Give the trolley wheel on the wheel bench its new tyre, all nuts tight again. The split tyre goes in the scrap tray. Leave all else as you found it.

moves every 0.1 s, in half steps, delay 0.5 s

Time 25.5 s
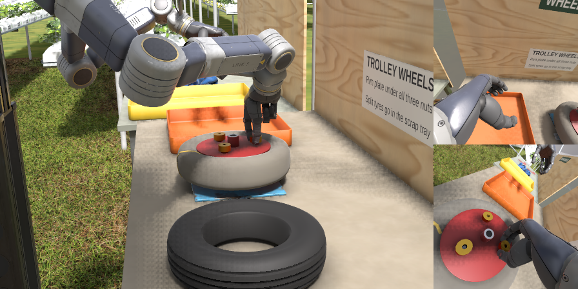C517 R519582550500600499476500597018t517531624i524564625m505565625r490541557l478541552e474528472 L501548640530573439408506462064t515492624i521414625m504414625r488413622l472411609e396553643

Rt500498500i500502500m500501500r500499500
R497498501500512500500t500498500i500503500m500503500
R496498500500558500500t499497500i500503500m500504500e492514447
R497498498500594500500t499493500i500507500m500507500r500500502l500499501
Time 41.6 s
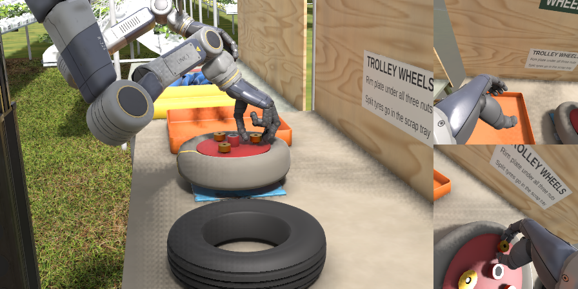C517 R519581550500600502600500494026t515526624i524567625m507568625r490540566l479539559e457549483 L501549641530573439408506462064t515492624i521414625m504414625r488413622l472411609e397553643

R499498495501386498500t503528489i499487496m500487494
R500496496501384498500r500500497l501500497e501458412
R502494497503390499500t501526490i498486496m499487495r500500497
R501494498502400501500m499486495l500500498
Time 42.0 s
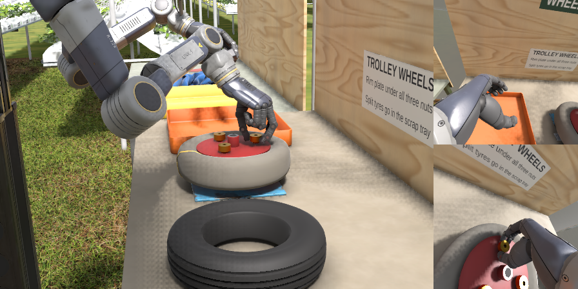C517 R519581550500600501593500464023t515527624i524566626m506566626r490540566l479539560e460549489 L501549641530573439408506462064t515492624i521414625m504414625r488413622l472411609e396553643

R502494501500406500500r499500497l500500498
R500494500501408498500m500487495l500500498
R500494500503408499500r500500497l500501498
R499494502502404501500
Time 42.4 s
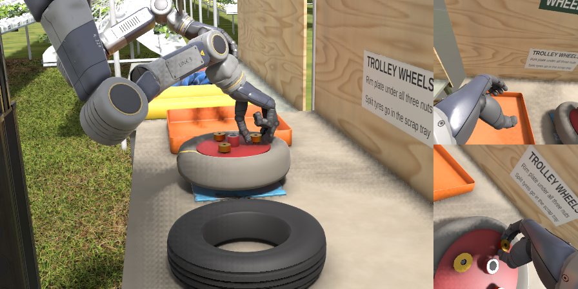C517 R519582550499600500589501545019t516531623i524566625m507565624r491540563l479540557e455545472 L501549641530573439408506462064t515492624i521414625m504414625r488413622l472411609e396553643

R497496501502396501500r500501498l500501498
R498496499502388501500
R498496499503384499500e573452592
R498498499503382499500r500501499l500501499
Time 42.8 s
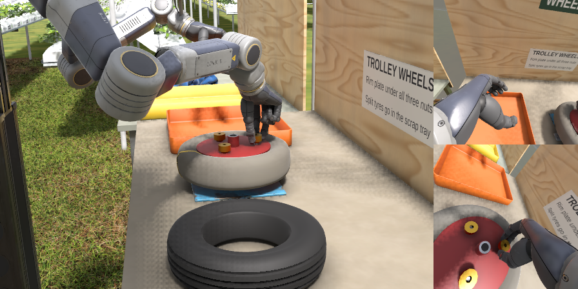C517 R519581550500600499537501593019t516531623i524565625m506565624r490540560l479540554e465532464 L501549641530573439408506462064t515492624i521414625m504414625r488413622l472411609e396553643

R497498498501380498500
R497498498500388500500t501518494i499491498m500491497
R497498498500412500500t500504499i500498500m500498500l500499500e522464592
R497498498500448500500t500499500i500501500m500501500r500499501
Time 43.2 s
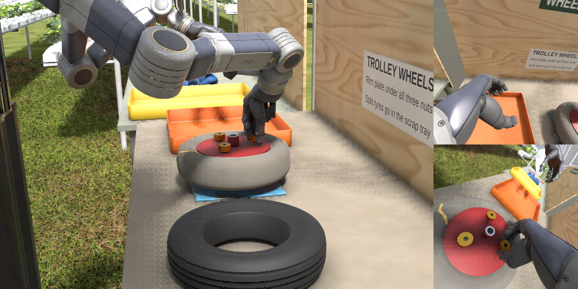C517 R519581550499600499461500592019t515531623i524565625m506565625r490541558l478541552e478525475 L501549641530573439408506462064t515492624i521414625m504414625r488413622l472411609e396553643

R496498495498498499500t500498500i500503500m500503500
R496500495498546499500t499498500i500504500m500504500
R498500496500586500500t499495500i500506500m500506500r500500501l501500501
R499498495500610500500t500494500i500504500m500504500r500500502l500500503e466538389
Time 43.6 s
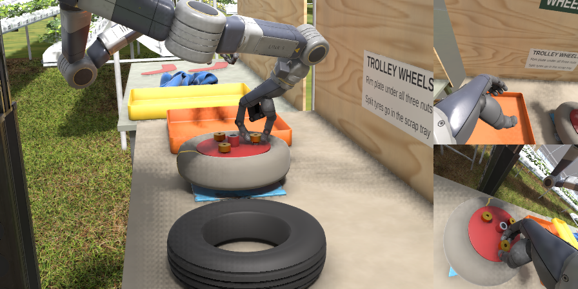C517 R520581550500600501408500539019t515531623i524565625m506565625r490541557l478542551e489515498 L501549641530573439408506462064t515492624i521414625m504414625r488413622l472411609e396553642

R498498496500618500500r500501505l500499503
R497498498500620500500m500501500r500500504l501499506e435546390
R497498498500618500500
R497498501501612498500r500500502l501499504
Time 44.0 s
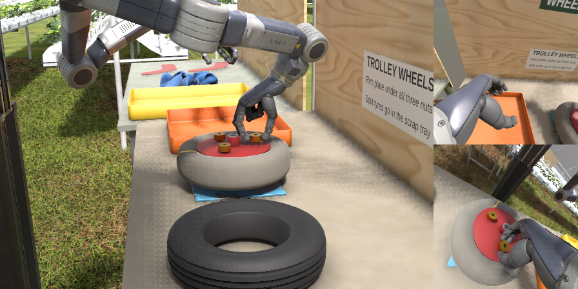C517 R519581550500600500401500517024t516527624i524567625m506567625r490540557l478541552e490514500 L501549641530573439408506462064t515492624i521414625m504414625r488413622l472411609e396553642

R499496502501602498500r500500502l500500502e442526445
R498496499500592500500
R497500498499588502500r500500502
R497502498502588501500
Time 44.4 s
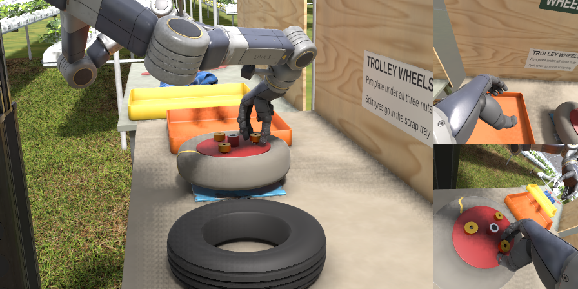C517 R519581550499600499454500589035t515522624i524572625m506572625r490541562l478540555e480524476 L501549640530573439408506462064t515492624i521414625m504414625r488413622l472411609e396553642

R498500499500590500500r500500502
R498500499500596500500
R498500499498602499500
R497502498498610499500t500507500i500492500m500492500
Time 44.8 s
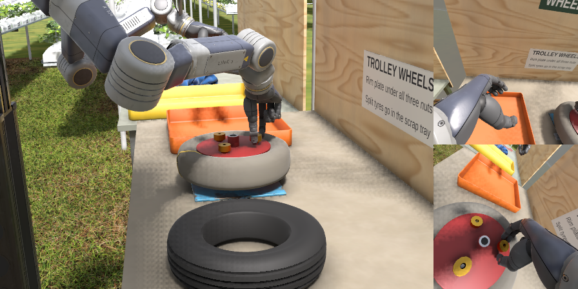C517 R519581550500600499521500598036t515521624i524572625m506572625r491541564l479539559e467530464 L501549640530573439408506462064t515492624i521414625m504414625r488413622l472411609e396553643

R498502499497616501500t500502500i499499500m500499500e518532595
R498502499497606501500t501512498i499495499m500495498r500500498l500500498
R498502499497582501500t500503500i500495500m500495500r499500500l500499500
R497502498497538501500i500496501m500496501
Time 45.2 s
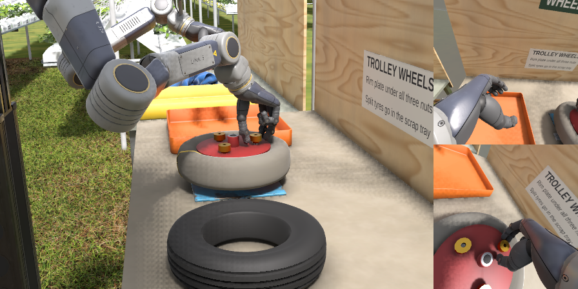C517 R519581550499600501583500556036t515521624i524572625m506572625r491541566l479539560e458540467 L501549641530573439408506462064t515492624i521414625m504414625r488413622l472411609e396553643

R498500496498486499500t500495501i500502500m500500501r500500501l500500501e500496488
R496500495500440500500t501510498i499498499m500498499r500500499l500501499
R497500493500406500500t502521494i499491497m500492496r500500497l501501497e471492420
R498498496500388500500t503529489i498486495m499488494
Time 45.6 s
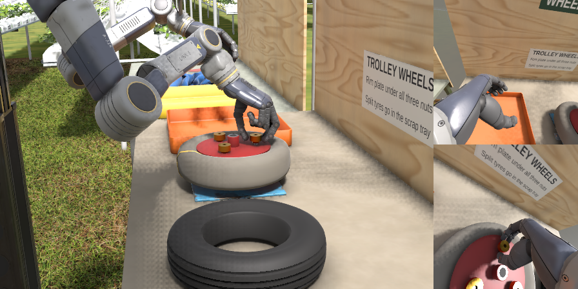C517 R519581550500600501599501487028t515525624i524568625m506568625r491541566l479539560e460548486 L501549641530573439408506462064t515492624i521414625m504414625r488413622l472411609e397553643

R502496497500384500500t502525490m499488494r500500497l501501497e501454412
R501496498502390501500t502526490i498483495m499486494r500500497
R501496498503400499500i498484495l500500498
R500496500503408499500t501526490m500487495r500500497l500500498
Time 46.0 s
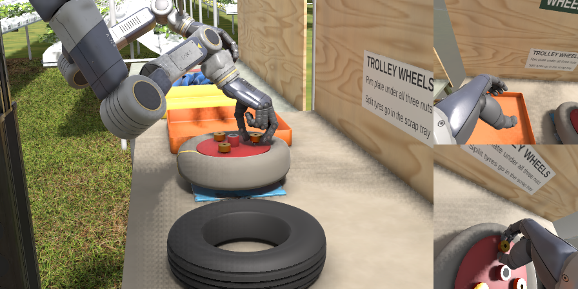C517 R519581550500600500598500482024t515527624i524566625m506566625r490540566l478539559e459548485 L501549641530573439408506462064t515492624i521414625m504414625r488413622l472411609e396553643

R500496500500412500500l500500498
R500496500500412500500
R499496502503410499500r500501497l500501498
R497496501503404499500
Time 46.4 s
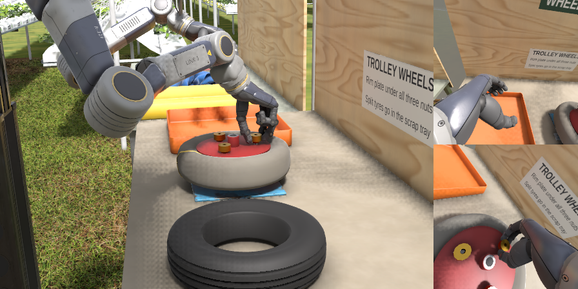C517 R519581550499600499580501561019t516531623i524566625m505564624r490540562l479540556e459540467 L501549641530573439408506462064t515492624i521414625m504414625r488413622l472411609e396553643

R498496499502396501500
R498498499500388500500e573458588
R498498499501382498500r500501499l500501499
R498498499501380498500
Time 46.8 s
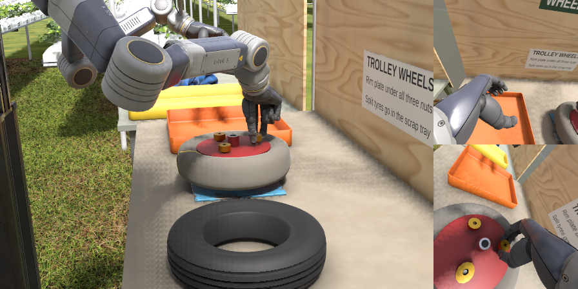C517 R519581550500600499524501597019t516531624i524565625m505564624r490540559l479540553e468528464 L501549641530573439408506462064t515492624i521414625m504414625r488413622l472411609e396553643

R498498499500382500500e546454627
R498500499500402500500
R497500498500428500500
R496498495500460500500
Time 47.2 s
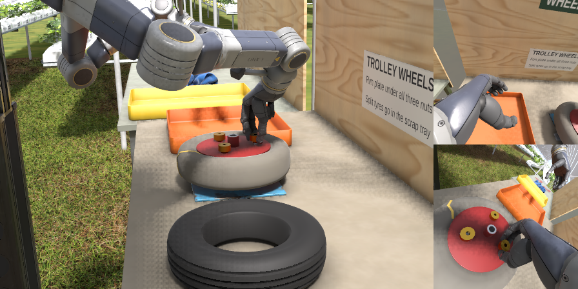C517 R519581550499600500460500592019t515531623i524565625m505564624r490541557l478541552e481522477 L501549641530573439408506462064t515492624i521414625m504414625r488413622l472411609e396553643

R498496496
R498494496
R498492496
hold
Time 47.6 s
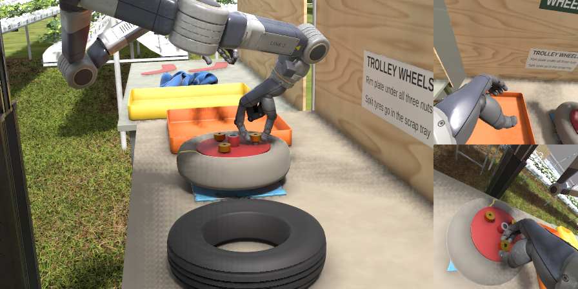C517 R520581550499600501402499521019t515531624i524565625m505564624r490542556l478542551e490513501 L501549641530573439408506462064t515492624i521414625m504414625r488413622l472411609e396553643

hold
hold
R498480496
R492464502500504500500
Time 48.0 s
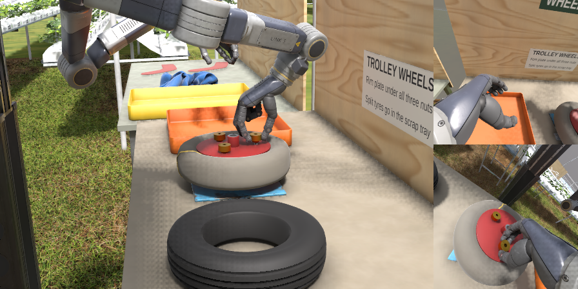C517 R519581550499600501400499503019t515531624i524565625m505564624r490542556l478542551e491512506 L501549641530573439408506462064t515492624i521414625m504414625r488413622l472411609e396553643

R467462525500510500500e503490479
R439472548500514500500e499500478
R422484565500516500500e494514490
R414494574500518500500e491522499
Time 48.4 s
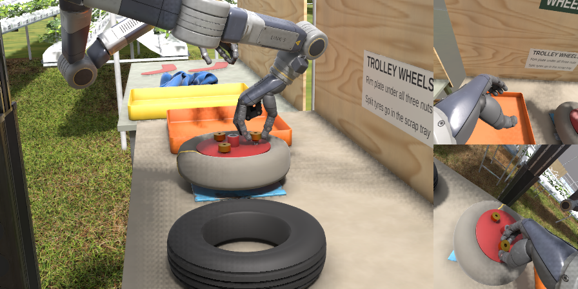C517 R519580550499600500400499503019t515531624i524565625m505564624r490542556l478542551e491512505 L501549641530573439408506462064t515492624i521414625m504414625r488413622l472411609e396553643

R410498577500518500500e490526508
R410498577500518500500e491524515
R410500577502518501500e492520521
R412508573502518501500e490522524
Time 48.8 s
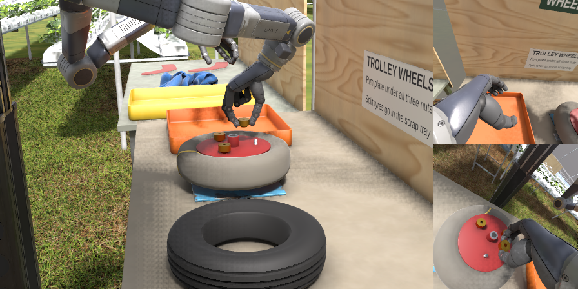C517 R513573555500600500400500510019t515531624i524565625m505564624r490542556l478542551e491511501 L501549641530573439408506462064t515492624i521414625m504414625r488413622l472411609e396553643

R425536560502520501500e486532524
R442570547502522501500e479542520
R469596526500520500500e473548510
R489606507501518498500e472548504
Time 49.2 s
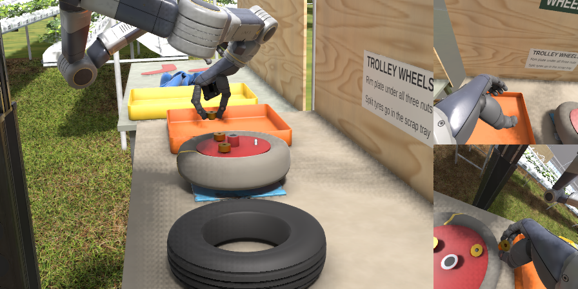C517 R492573575500600500403500524019t515531624i524565625m505564624r490542556l478542551e490516502 L501549641530573439408506462064t515492624i521414625m504414625r488413622l472411609e396553643

R498596496503514499500e474540501
R498574496503510499500t504527489i497484494m501488495r499501499
R498548496500506500500
R499528497
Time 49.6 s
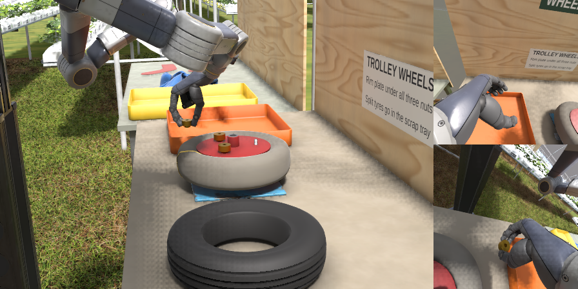C517 R477583588499600500408499539019t515531624i524565625m505564624r490542556l478542551e487522507 L501549641530573439408506462064t515492624i521414625m504414625r488413622l472411609e396553643

hold
R498500499501500498500
R499498497
hold
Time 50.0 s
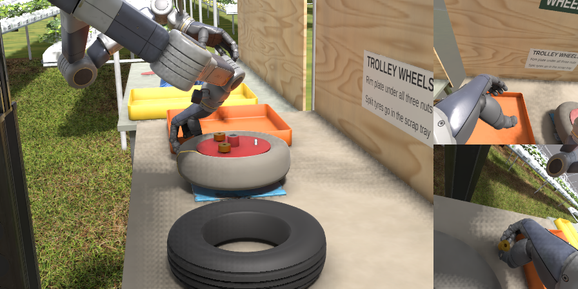C517 R477601588499600500412499547019t515531624i524565625m506564624r490542556l478542551e481531508 L501549641530573439408506462064t515492624i521414625m504414625r488413622l472411609e396553643

hold
hold
R498498499
R498496499
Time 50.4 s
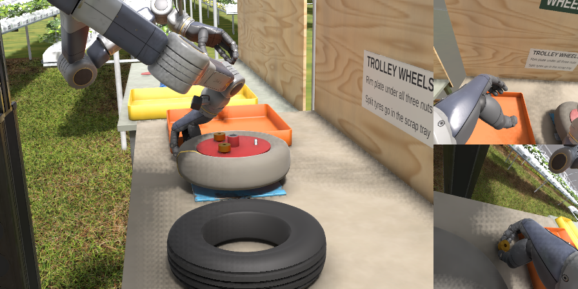C517 R477605588500600500412500548019t515530624i523565625m507564624r489543556l478542551e480532509 L501549641530573439408506462064t515492624i521414625m504414625r488413622l472411609e396553643

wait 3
R498498499500504500500t501514496i499492498m500494498
R498496499500506500500t499500500i500499500m500499500
R498496499500506500500t500499500i500502500m500501500
R499492497500508500500t500498500i500503500m500503500
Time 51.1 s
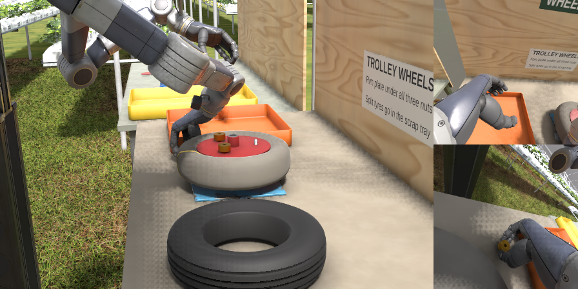C517 R477605588500600500412500548019t515530624i523565625m507564624r489543556l478542551e480532509 L501549641530573439408506462064t515492624i521414625m504414625r488413622l472411609e396553643

R498482496500520500500t501498500i500504500m500504500
R497470498500532500500t500491500i500508500m500508500r500499502l500499501
R498454496500552500500t500488500i500510500m500510500r501497503l501498505e501498440
R499438497500568500500t500491500i500507500r500498506l500499503
R499430497500576500500r500499504l501498505
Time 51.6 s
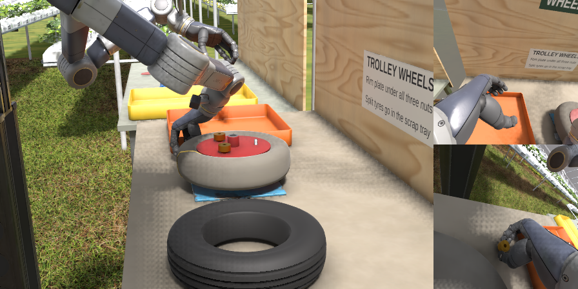C517 R477604588500600500414500551022t515528624i523566625m507565625r489543556l478542551e480533508 L501549641530573439408506462064t515492624i521414625m504414625r488413622l472411609e396553643

R498428496500578500500r500500503l500500503
R498430496502578501500r500500502
R501436494501580503500r500500502l500500502
R508446486499580502500r500500502
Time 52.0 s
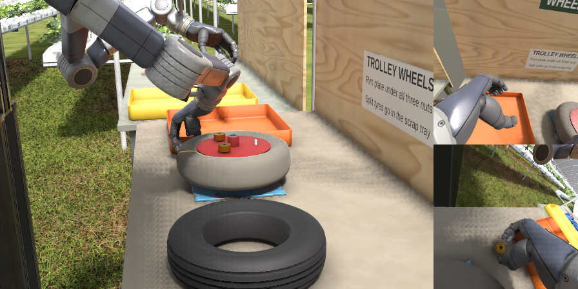C517 R477600588500600500425500566033t515523624i523572625m507571625r490542557l478542551e480533499 L501549641530573439408506462064t515492624i521414625m504414625r488413622l472411609e396553643

R514456476500580500500r500500502
R522470467500580500500r500500502l501500501
R530482457499578502500r500500502e462534494
R535492449497578501500e463532496
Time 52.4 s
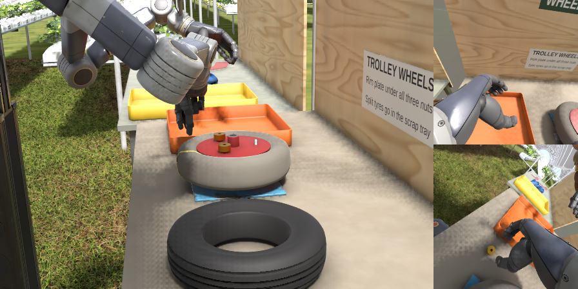C517 R477583588500600500479500598046t515517624i523577625m507577625r490540562l478540557e477532486 L501549641530573439408506462064t515492624i521414625m504414625r488413622l472411609e396553643

R539500442497580501500l500499501e460534502
R540502440498580499500e463532508
R542502441498580499500e472528516
R539504442497578501500e480522523
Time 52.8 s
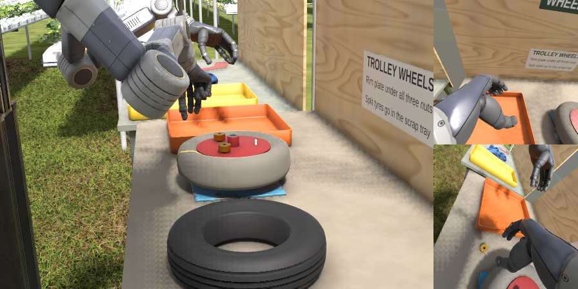C517 R481573583500600501538499592046t515516624i523577625m507577625r490540564l478540558e470538482 L501549641530573439408506462064t515492624i521414625m504414625r488413622l472411609e396553643

R535504444496572502500e487516525
R528504456497556501500e494510522
R517504471497540501500e500506516
R507502484497520501500
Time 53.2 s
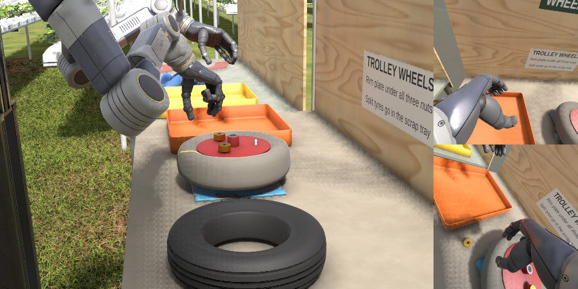C517 R489572572500600501583499555046t515516624i523577625m507577625r490540566l478539560e462545481 L501549641530573439408506462064t515492624i521414625m504414625r488413622l472411609e396553643

hold
R499500497500500500500
hold
R498502499t500504500i500496500m500496500
